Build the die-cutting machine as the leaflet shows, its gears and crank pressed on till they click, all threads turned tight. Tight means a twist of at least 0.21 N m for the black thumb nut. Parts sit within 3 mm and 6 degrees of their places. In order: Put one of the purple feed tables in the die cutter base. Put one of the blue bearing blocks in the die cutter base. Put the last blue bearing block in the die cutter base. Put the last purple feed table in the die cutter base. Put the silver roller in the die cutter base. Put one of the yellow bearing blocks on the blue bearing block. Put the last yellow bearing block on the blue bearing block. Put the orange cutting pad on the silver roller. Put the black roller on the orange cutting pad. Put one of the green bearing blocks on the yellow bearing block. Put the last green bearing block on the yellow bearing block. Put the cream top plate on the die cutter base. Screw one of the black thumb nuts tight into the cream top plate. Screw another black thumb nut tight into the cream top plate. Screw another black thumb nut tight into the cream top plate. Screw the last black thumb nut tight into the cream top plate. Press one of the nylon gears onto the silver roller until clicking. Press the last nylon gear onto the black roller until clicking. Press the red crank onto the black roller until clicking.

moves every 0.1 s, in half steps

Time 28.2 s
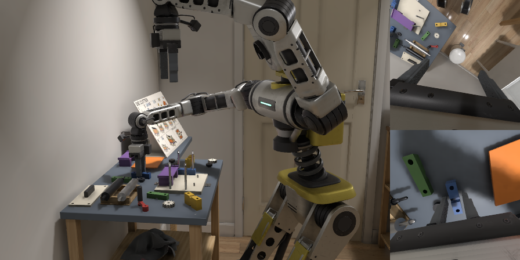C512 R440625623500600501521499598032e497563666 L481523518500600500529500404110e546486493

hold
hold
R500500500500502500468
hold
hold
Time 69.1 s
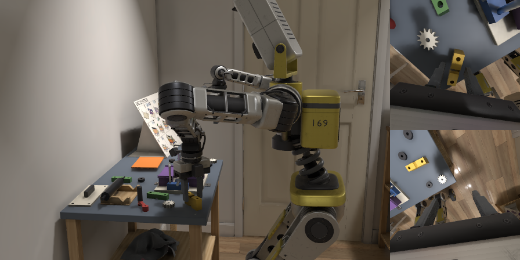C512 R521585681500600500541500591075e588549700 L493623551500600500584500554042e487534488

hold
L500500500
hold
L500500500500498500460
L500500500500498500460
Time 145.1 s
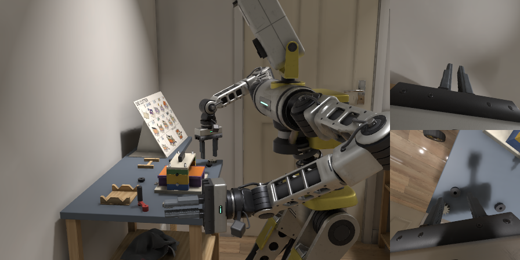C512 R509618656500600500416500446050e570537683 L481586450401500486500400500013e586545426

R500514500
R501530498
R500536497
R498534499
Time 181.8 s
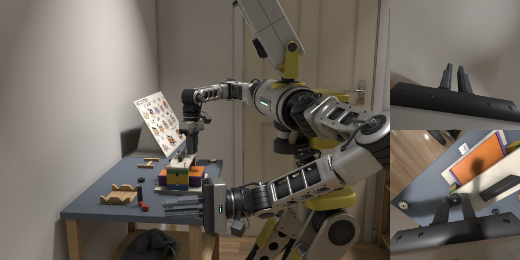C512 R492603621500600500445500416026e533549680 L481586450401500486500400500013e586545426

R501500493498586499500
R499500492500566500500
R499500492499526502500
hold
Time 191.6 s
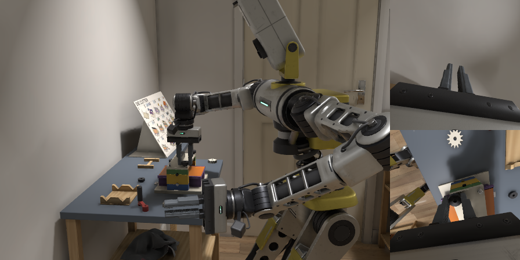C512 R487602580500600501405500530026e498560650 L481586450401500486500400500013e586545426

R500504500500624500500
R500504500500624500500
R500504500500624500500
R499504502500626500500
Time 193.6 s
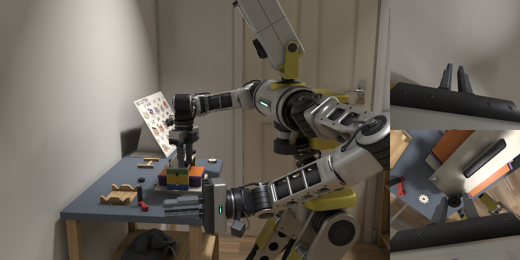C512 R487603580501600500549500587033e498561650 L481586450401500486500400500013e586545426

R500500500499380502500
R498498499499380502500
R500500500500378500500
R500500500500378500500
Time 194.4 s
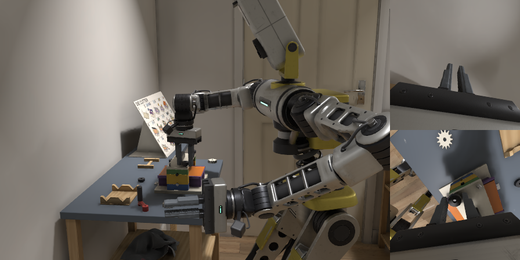C512 R487603580500600501404500529033e498558650 L481586450401500486500400500013e586545426

R500500500500380500500e499486502
R500500500500378500500
R500500500500378500500
R501500498498378499500
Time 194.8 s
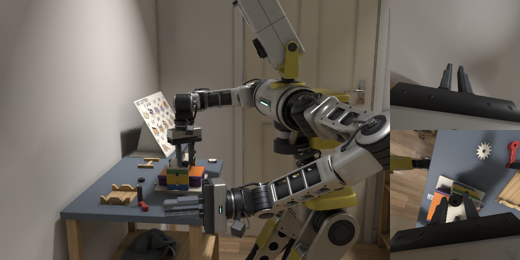C512 R487603580500600501417500444033e497556651 L481586450401500486500400500013e586545426

R500498500498378499500
R500500500500378500500
R500500500500380500500
R500500500500380500500
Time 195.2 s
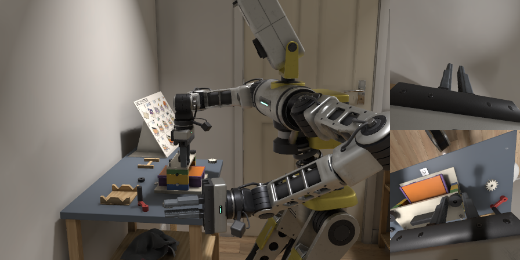C512 R487603580500600500492500400033e498556651 L481586450401500486500400500013e586545426

R500500500500378500500
R500500500500378500500
R500500500500378500500
R500500500500378500500e499486502
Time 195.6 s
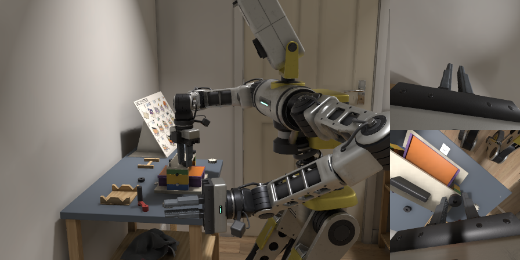C512 R487603580500600500565500424033e498555651 L481586450401500486500400500013e586545426

R500500500500388500500
R499500502500428500500
hold
R500500500
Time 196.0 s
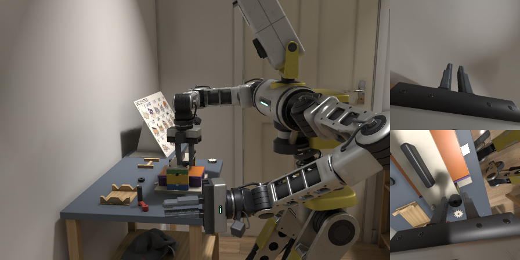C512 R487603580500600500595500469033e498554652 L481586450401500486500400500013e586545426

hold
R500500500500508500467
R500500500500550500500
R500500500502596501500
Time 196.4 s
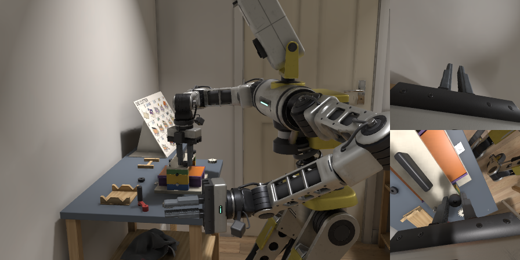C512 R487603580500600500584500446027e498554651 L481586450401500486500400500013e586545426

R500500500502616501500
R500500500500620500500
R500500500500622500500
R500500500500622500500
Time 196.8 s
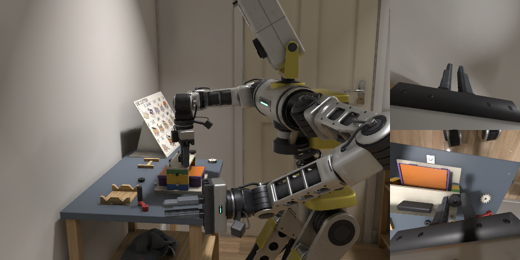C512 R487603580500600500512500401027e498555651 L481586450401500486500400500013e586545426

R500500500500622500500
R499500502500622500500
R499500502500622500500
R499500502502622501500e498498499
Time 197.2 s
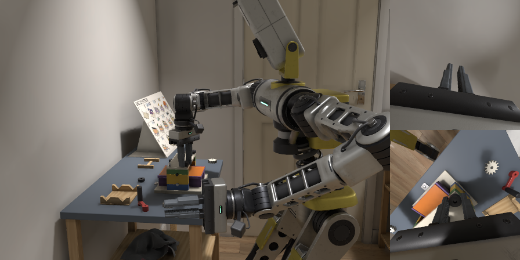C512 R487603580500600500430500429027e498557651 L481586450401500486500400500013e586545426

R499500502500622500500
R499500502500622500500
R500500503500622500500
R500500503500622500500
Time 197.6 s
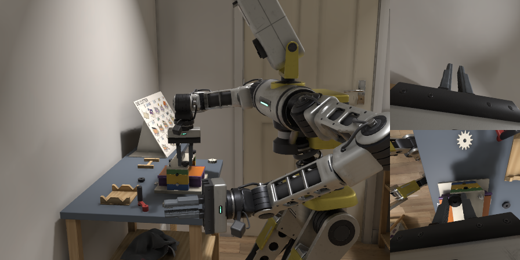C512 R487603580500600500401500511027e498558651 L481586450401500486500400500013e586545426

R500500503501622498500
R500500503501622498500
R500500503501622498500
R500500503501622498500e500500500
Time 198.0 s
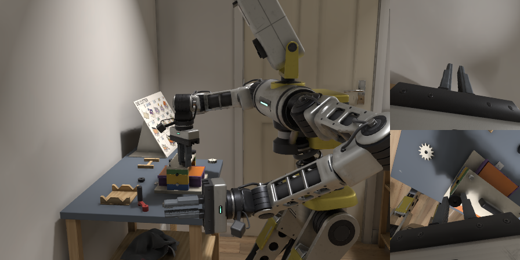C512 R487603580500600500446500584027e498559650 L481586450401500486500400500013e586545426

R502500501500622500500
R502500501500622500500
R502500501498622499500
R502500501498622499500
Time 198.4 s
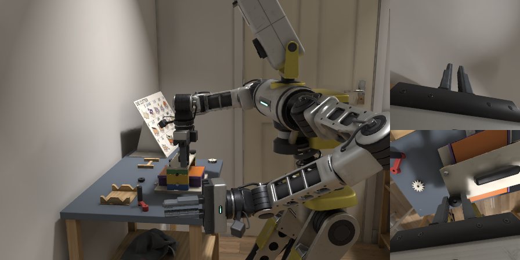C512 R487603580500600500522500598027e498560650 L481586450401500486500400500013e586545426

R502500501498622499500
R502500501500622500500
R502500501500622500500e502504501
R502500501500612500500
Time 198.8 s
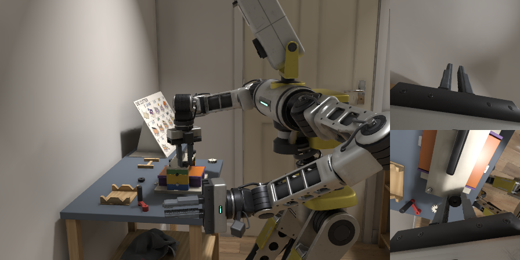C512 R487603580500600500594500534027e498562650 L481586450401500486500400500013e586545426

R502500501500572500500
hold
hold
hold
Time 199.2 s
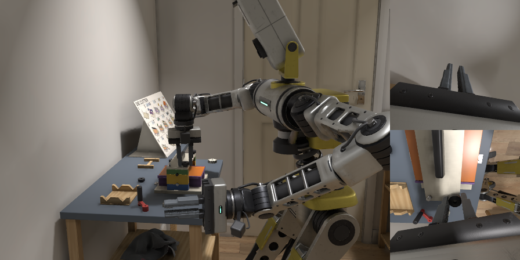C512 R487603580500600500599500513027e498562650 L481586450401500486500400500013e586545426

R502500501500450500510
R502500501500400500506
R500500500500378500500
R498500499500378500500
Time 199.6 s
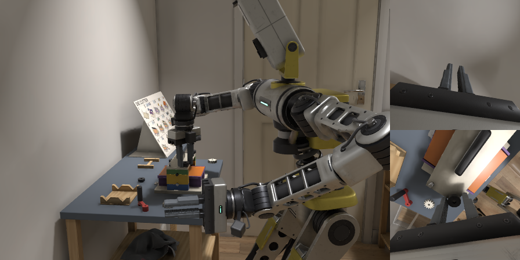C512 R487603580500600500568500573033e498561650 L481586450401500486500400500013e586545426

R498500499500378500500
R500500500498378499500
R500500500498378499500e499486504
R500500500500378500500
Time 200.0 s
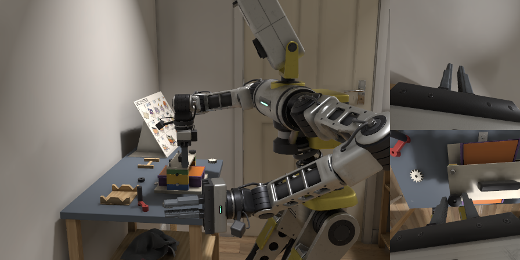C512 R487603580501600500485500599033e498560651 L481586450401500486500400500013e586545426

R500500500499378502500
R500500500499378502500
R500500500500378500500
R500500500500378500500
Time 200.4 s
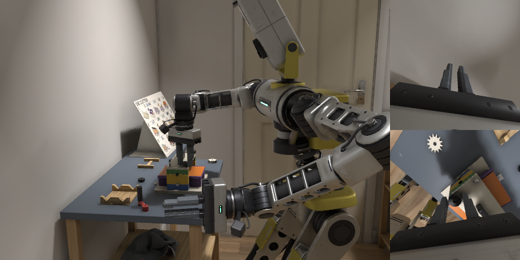C512 R487603580500600500413500550033e498558651 L481586450401500486500400500013e586545426

R500500500500378500500
R500500500500380500500
R500500500500380500500
R500500500500378500500
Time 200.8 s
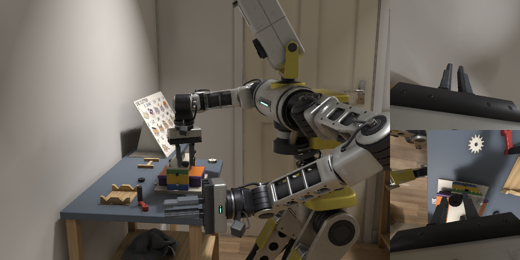C512 R487603580500600500407500464033e498558651 L481586450401500486500400500013e586545426

R500498500500378500500e499488502
R500498500500378500500
R500500500500378500500
R500500500500378500500
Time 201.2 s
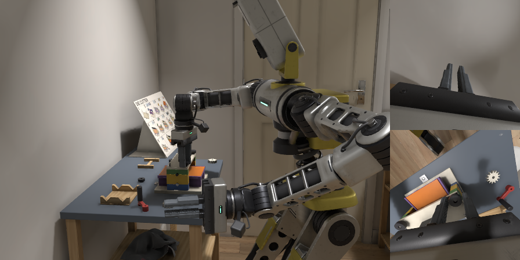C512 R487603580500600500471500404033e498556651 L481586450401500486500400500013e586545426

R500500500500378500500
R500500500500378500500
R500500500500378500500
R500500500500378500500e500492503
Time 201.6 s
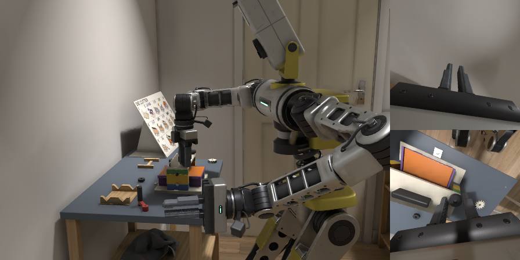C512 R487603580500600500557500418033e498555651 L481586450401500486500400500013e586545426

R500500500500378500500
R500500500500388500500
R500500500500428500500
hold
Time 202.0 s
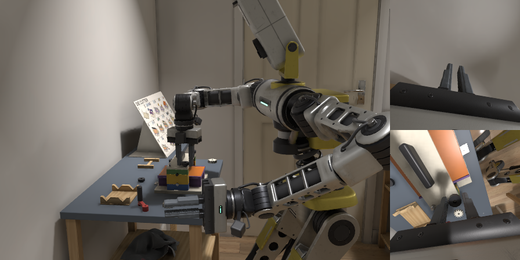C512 R487603580500600499595500469033e498554652 L481586450401500486500400500013e586545426

hold
hold
R500500500502550501467
R500500500500600500500
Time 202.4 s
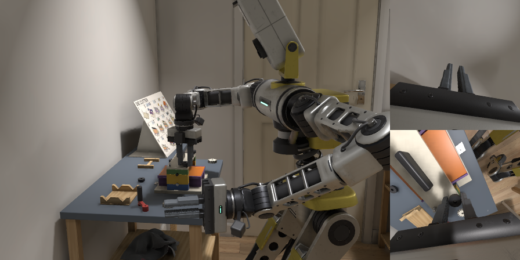C512 R487603580500600500585500447027e498555651 L481586450401500486500400500013e586545426

R500502500500620500500
R500502500500622500500e500498503
R500502500500622500500
R500502500500622500500
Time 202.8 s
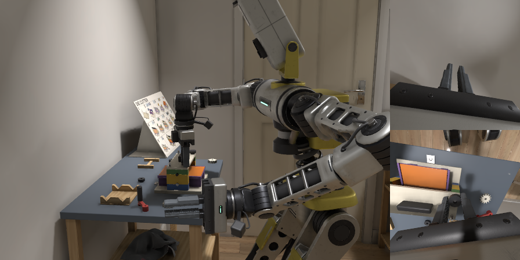C512 R487603580500600500512500401026e498555651 L481586450401500486500400500013e586545426

R500502500500622500500
R499502502500622500500
R499502502500622500500
R499502502500622500500
